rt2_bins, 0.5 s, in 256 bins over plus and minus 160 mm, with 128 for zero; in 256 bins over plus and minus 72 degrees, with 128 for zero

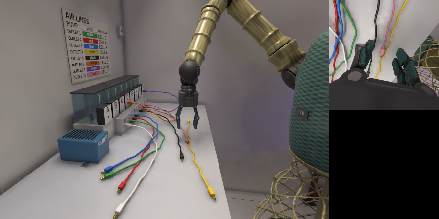R 590 -144 81, 0 0 -100, -100 1 0, 60. Base. Camera 689 629 379, 0 -96 -29, -100 0 1

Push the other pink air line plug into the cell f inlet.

0 129 130 97 128 128 133 188 128 128 128
